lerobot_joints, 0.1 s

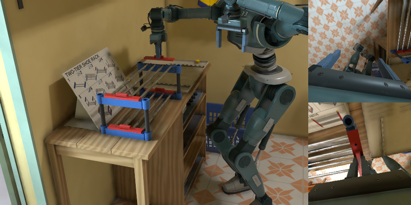R joints 88 28 -78 89 89 -102 -81, 493 -113 232, -1 -1 -100, -62 -78 1, 11. L joints 145 70 -113 127 -57 103 -95, 300 280 352, -1 0 -100, 48 -88 0, 110. Torso joints 380. Base. Camera 1024 1575 784, -25 -87 -42, -95 30 -5
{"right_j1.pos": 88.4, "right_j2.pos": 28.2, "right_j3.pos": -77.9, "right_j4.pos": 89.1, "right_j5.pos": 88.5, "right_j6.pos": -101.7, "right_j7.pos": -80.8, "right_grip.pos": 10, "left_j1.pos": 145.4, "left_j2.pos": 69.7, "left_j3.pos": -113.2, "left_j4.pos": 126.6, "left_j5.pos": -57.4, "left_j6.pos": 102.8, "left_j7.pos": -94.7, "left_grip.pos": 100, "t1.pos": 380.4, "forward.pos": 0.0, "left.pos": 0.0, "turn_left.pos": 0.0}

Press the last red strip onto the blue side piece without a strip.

{"right_j1.pos": 87.2, "right_j2.pos": 27.3, "right_j3.pos": -78.6, "right_j4.pos": 88.2, "right_j5.pos": 87.0, "right_j6.pos": -100.2, "right_j7.pos": -80.9, "right_grip.pos": 0, "left_j1.pos": 145.4, "left_j2.pos": 69.7, "left_j3.pos": -113.2, "left_j4.pos": 126.6, "left_j5.pos": -57.4, "left_j6.pos": 102.8, "left_j7.pos": -94.6, "left_grip.pos": 100, "t1.pos": 380.4, "forward.pos": 0.1, "left.pos": 0.2, "turn_left.pos": 0.0}
